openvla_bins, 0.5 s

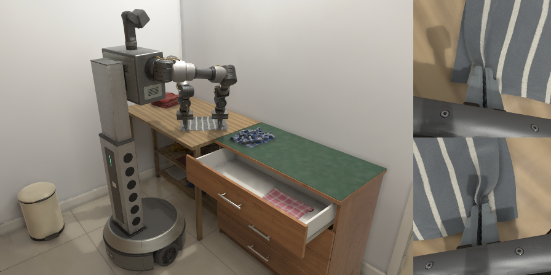R 93 -86 2270, 2 74 68, 100 -2 -1, 3. L -145 -82 2271, 1 74 68, 100 -2 0, 2. Base. Camera 1670, -2 -91 -41

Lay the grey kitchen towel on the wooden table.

122 135 130 128 128 128 10 134 135 130 128 128 128 5 128 128 128
